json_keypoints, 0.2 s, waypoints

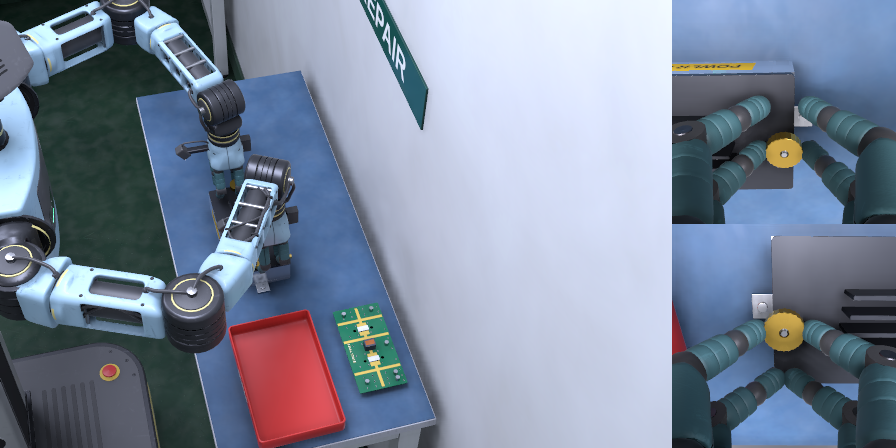R 486 -106 866, 0 0 -100, -3 100 0, 21, tips 19 -18 131, 19 19 131, -19 7 127, -19 -7 127. L 447 89 865, 0 1 -100, 1 100 1, 18, tips 19 17 131, 19 -17 131, -19 -19 132, -19 19 132. Base. Camera 254 -1244 2349, 19 61 -77, 96 -26 3
{"right": {"points": [486.3, -106.4, 986.1, 486.4, -126.7, 866.1, 485.4, -85.6, 866.2], "thumb": [19.1, -18.3, 130.6], "index": [18.6, 19.0, 130.7], "middle": [-18.6, 7.1, 127.1], "ring": [-18.6, -6.8, 127.1]}, "left": {"points": [446.4, 88.7, 985.1, 447.2, 108.4, 865.3, 446.7, 70.5, 865.0], "thumb": [18.6, 17.1, 131.3], "index": [18.6, -17.0, 130.9], "middle": [-18.6, -19.1, 131.9], "ring": [-18.6, 19.5, 132.0]}, "base": [0.0, 0.0, 0.000]}

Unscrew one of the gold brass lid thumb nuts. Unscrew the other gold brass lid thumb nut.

{"right": {"points": [487.0, -103.8, 986.6, 488.6, -116.5, 866.6, 484.4, -90.6, 866.6], "thumb": [18.8, -9.0, 127.5], "index": [18.6, 4.9, 125.7], "middle": [-18.6, 6.0, 125.7], "ring": [-18.6, -5.7, 125.7]}, "left": {"points": [446.6, 87.2, 985.6, 444.5, 106.0, 865.5, 449.5, 68.0, 865.6], "thumb": [18.6, 17.3, 131.3], "index": [18.6, -17.3, 131.0], "middle": [-18.6, -11.1, 128.9], "ring": [-18.6, 11.0, 129.5]}}
